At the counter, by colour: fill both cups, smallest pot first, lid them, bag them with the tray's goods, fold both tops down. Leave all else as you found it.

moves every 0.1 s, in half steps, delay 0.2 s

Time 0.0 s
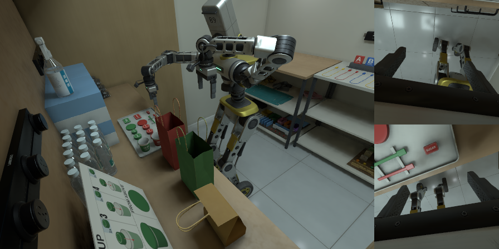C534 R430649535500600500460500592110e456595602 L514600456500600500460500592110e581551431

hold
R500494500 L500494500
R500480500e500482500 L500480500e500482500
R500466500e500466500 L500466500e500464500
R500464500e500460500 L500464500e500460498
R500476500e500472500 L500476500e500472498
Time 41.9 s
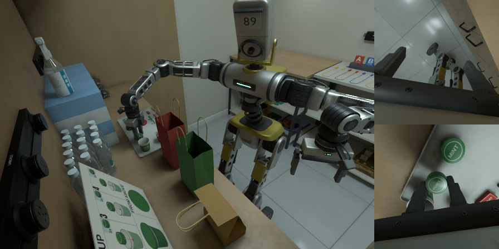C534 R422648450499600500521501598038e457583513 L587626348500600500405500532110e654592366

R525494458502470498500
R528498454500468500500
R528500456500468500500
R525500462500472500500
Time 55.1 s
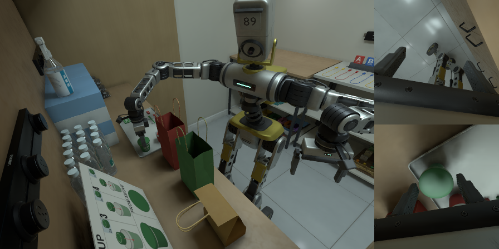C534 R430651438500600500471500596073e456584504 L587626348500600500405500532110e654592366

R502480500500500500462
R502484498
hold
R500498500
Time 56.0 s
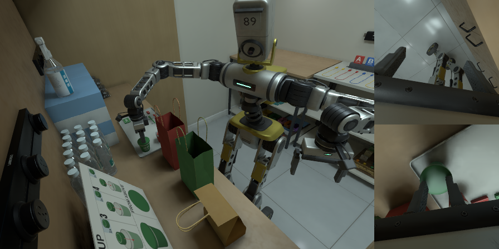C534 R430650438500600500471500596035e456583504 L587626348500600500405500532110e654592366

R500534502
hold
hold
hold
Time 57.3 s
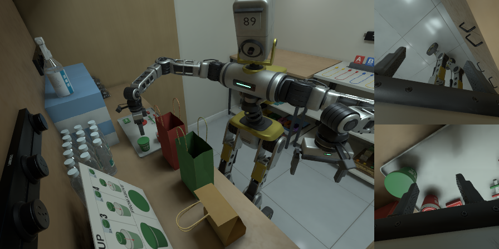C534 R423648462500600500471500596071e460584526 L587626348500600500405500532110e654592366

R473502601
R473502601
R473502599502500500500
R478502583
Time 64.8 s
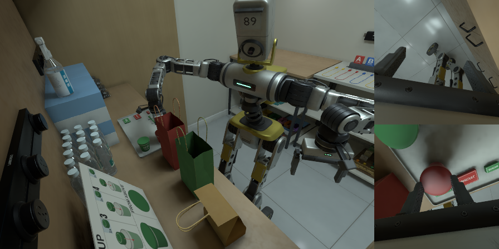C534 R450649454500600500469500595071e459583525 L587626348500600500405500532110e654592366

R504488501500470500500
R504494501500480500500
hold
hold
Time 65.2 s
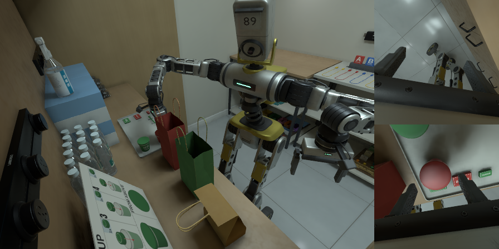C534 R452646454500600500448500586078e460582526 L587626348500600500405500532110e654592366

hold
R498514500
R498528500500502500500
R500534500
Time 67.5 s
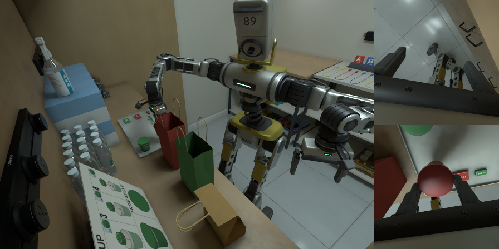C534 R452641454500600500448500585062e460580526 L587626348500600500405500532110e654592366

R501440492
R502414488
R502406486
R502400486e505458481
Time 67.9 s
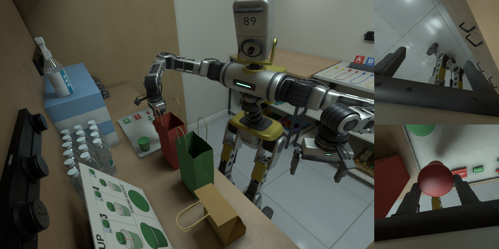C534 R452630453500600500448500585062e460577525 L587626348500600500405500532110e654592366

R504398487e508452479
R505396485
R507400481500498500500
R516412466
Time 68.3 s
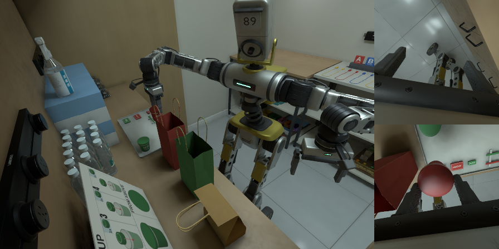C534 R453609450500600500448500585062e462568520 L587626348500600500405500532110e654592366

R527428448
R540456430
R550484417e511470425
R553498412e513474421
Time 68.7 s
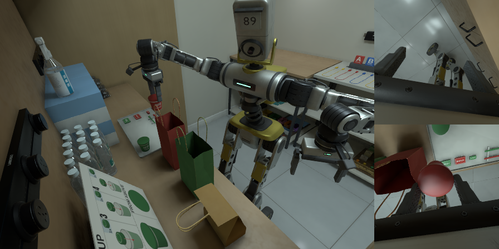C534 R458593440500600500447500585062e463560508 L587626348500600500405500532110e654592366

R551500413e515480421
R545500426
R534502443
R519500469
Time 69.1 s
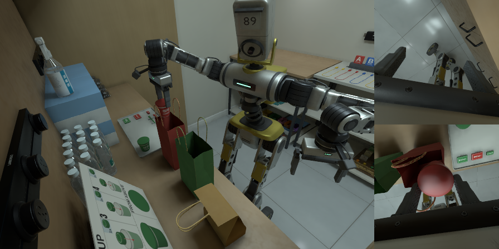C534 R469593422500600500447500585062e466555492 L587626348500600500405500532110e654592366

hold
hold
hold
hold
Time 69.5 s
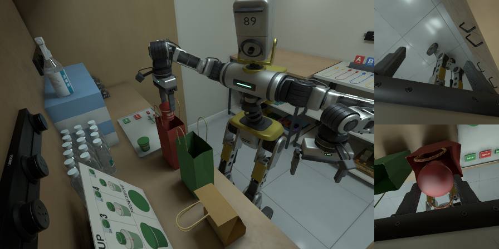C534 R472593418500600500447500585062e467555488 L587626348500600500405500532110e654592366

R500524500
R500548500
R498562502
R500562500
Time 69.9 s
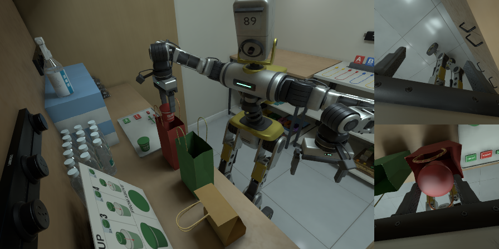C534 R472598418500600500447500585062e466557489 L587626348500600500405500532110e654592366

R500562500e489520504
R500558500
R500548500
R502540500
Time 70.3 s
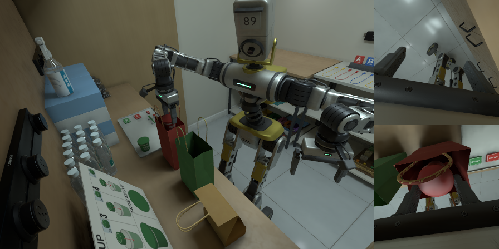C534 R472611418500600500447500585062e464562490 L587626348500600500405500532110e654592366

R500532500
R500528500
R500518500
hold
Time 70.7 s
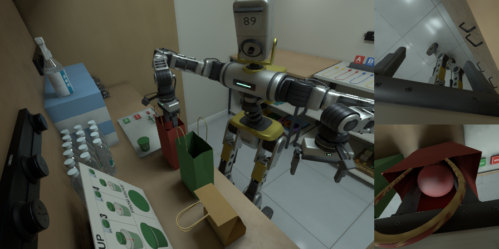C534 R472619418500600500447500585062e462565490 L587626348500600500405500532110e654592366

hold
hold
R500500500500500500510
hold
hold
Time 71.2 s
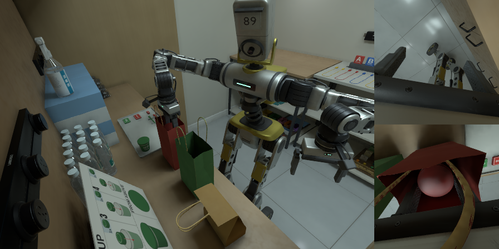C534 R472620418500600500447500585068e462566490 L587626348500600500405500532110e654592366

hold
hold
hold
hold
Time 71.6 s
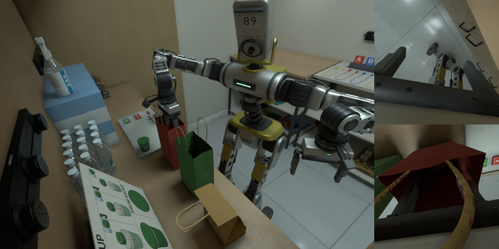C534 R472620418500600500447500585072e462566490 L587626348500600500405500532110e654592366

hold
hold
hold
hold
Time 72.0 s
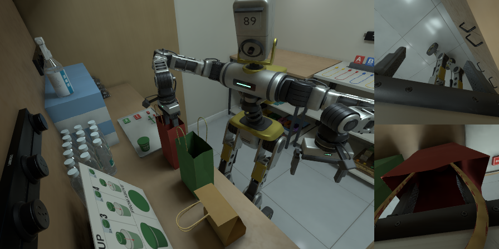C534 R472620418500600500447500585072e462566490 L587626348500600500405500532110e654592366

hold
hold
R500470500
R500440502
R497424504
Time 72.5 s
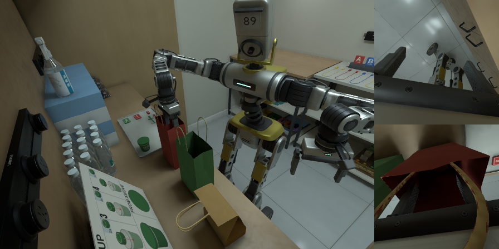C534 R472615418500600500447500585072e462565490 L587626348500600500405500532110e654592366

R494430511e513468508
R477452541
R457478574
R446496594
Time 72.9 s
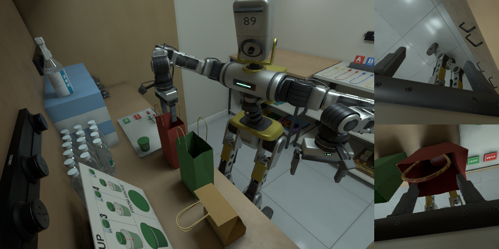C534 R470604422500600500447500585072e464559493 L587626348500600500405500532110e654592366

R443506596
R439524583e495526578
R436546564502500500504
R436570532
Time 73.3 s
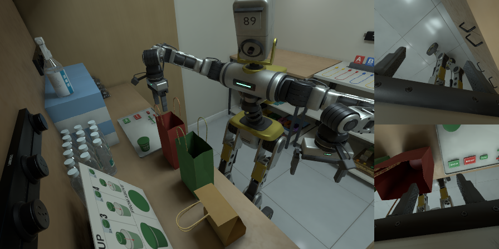C534 R456606443500600500447500585072e461564512 L587626348500600500405500532110e654592366

R441588502500502500506
R444596484
R446596481
R446596481e489528470
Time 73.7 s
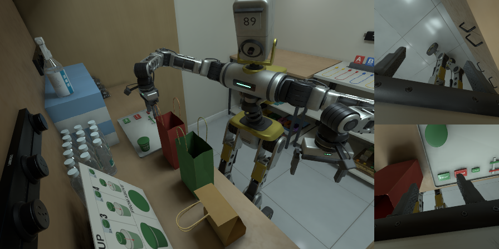C534 R444622444500600500448500585078e459573514 L587626348500600500405500532110e654592366

R449594479
R457580481
R466562486
R481534493
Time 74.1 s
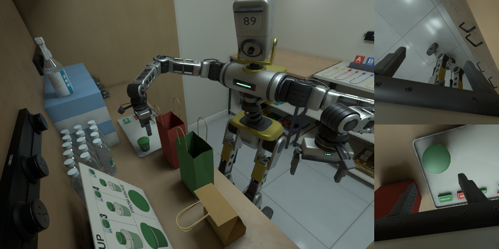C534 R433643439500600500448500585078e457579508 L587626348500600500405500532110e654592366

R494512497
hold
hold
R500498500
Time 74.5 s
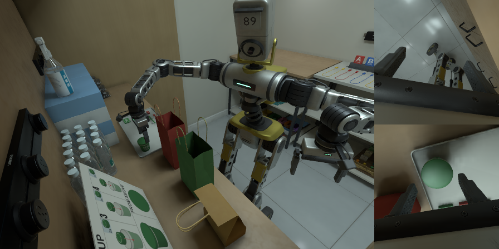C534 R431646439500600500448500585078e457582506 L587626348500600500405500532110e654592366

hold
R500498500
R500498500
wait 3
R498514502
R496526501502498500500
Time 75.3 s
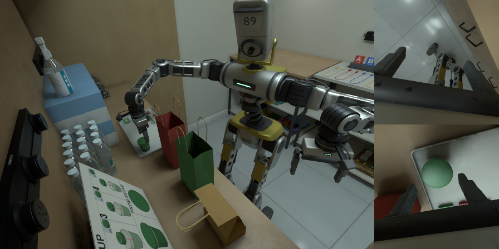C534 R431646439500600500448500585078e457581506 L587626348500600500405500532110e654592366

R498532502
R500528502
R500518502
hold
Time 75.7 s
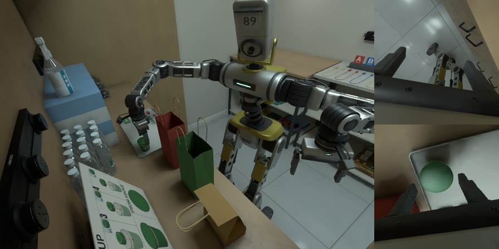C534 R431651439500600501447499585078e456584505 L587626348500600500405500532110e654592366

hold
R500500500500500500479
hold
hold
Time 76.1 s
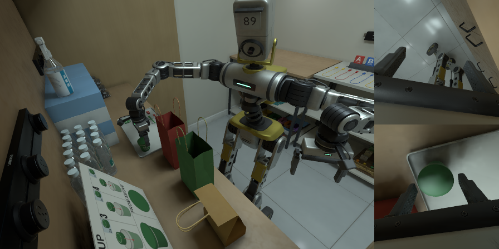C534 R431652439500600501447499585078e456584505 L587626348500600500405500532110e654592366

hold
hold
R500500500500500500494
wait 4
R500502500
hold
hold
R500478500
R500456500
R500444498
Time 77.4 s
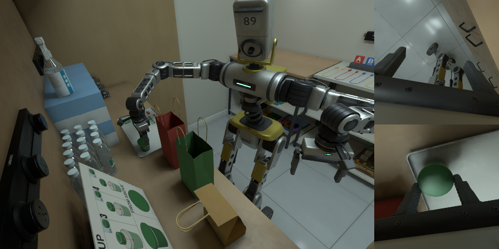C534 R431651439500600501447499585062e456584505 L587626348500600500405500532110e654592366

R500450500
R500470500
hold
hold
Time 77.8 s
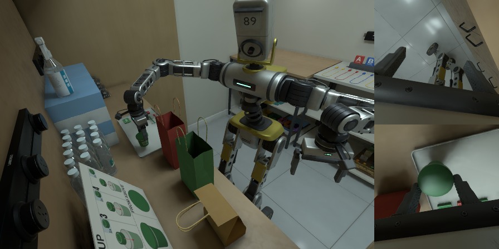C534 R431642439500600500447499585062e457580506 L587626348500600500405500532110e654592366

hold
R513472504
R527442511
R538416517e509462528
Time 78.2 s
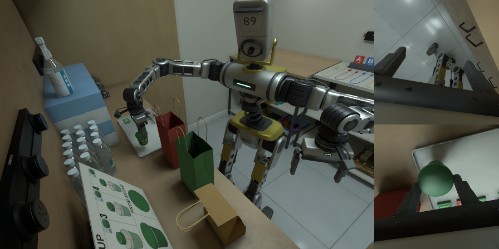C534 R432640439500600501447499585062e457579507 L587626348500600500405500532110e654592366

R543408519e511460528
R545404520500502498500e512462524
R547404520e513464520
R547402520e515464521
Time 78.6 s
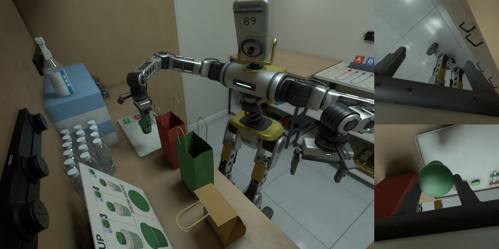C534 R442618444500600500448500585062e459572513 L587626348500600500405500532110e654592366

R548404518e514464513
R552408503e514462498
R558418483
R559446451
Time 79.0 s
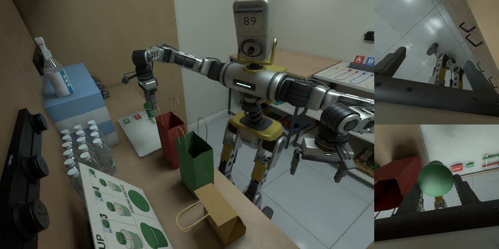C534 R451600447500600500448500585062e462564515 L587626348500600500405500532110e654592366

R560476423
R558494408
R557498404498500500500e516476416
R556500406e523478415
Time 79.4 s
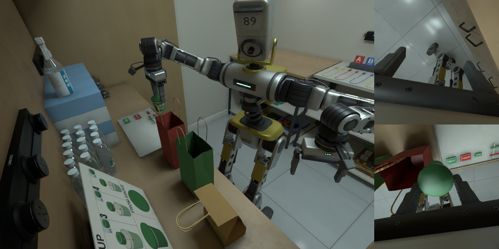C534 R465593430500600501448500585062e464557502 L587626348500600500405500532110e654592366

R554500406e527482411
R555500404
R555500404
R554500406
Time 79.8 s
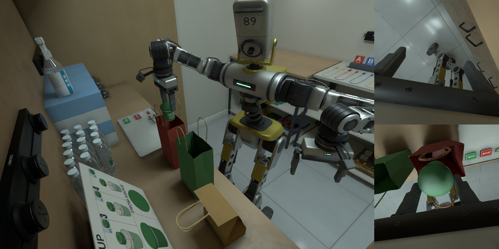C534 R476593412500600500448500585062e470553482 L587626348500600500405500532110e654592366

R552500405
R554500406
R554500408
R548500419
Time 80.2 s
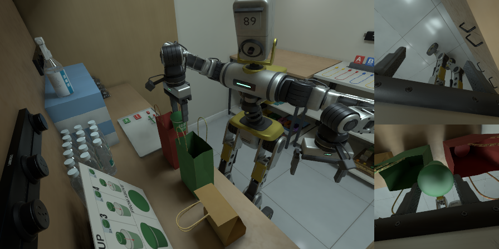C534 R489593390501600500448500585062e482554462 L587626348500600500405500532110e654592366

R537498437
R520500465
R506500489
hold
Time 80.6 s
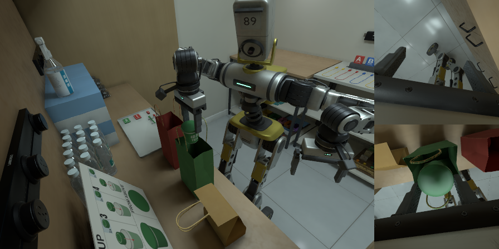C534 R496593379500600500448500585062e495557448 L587626348500600500405500532110e654592366

hold
hold
R502524500500498500500
R502548502
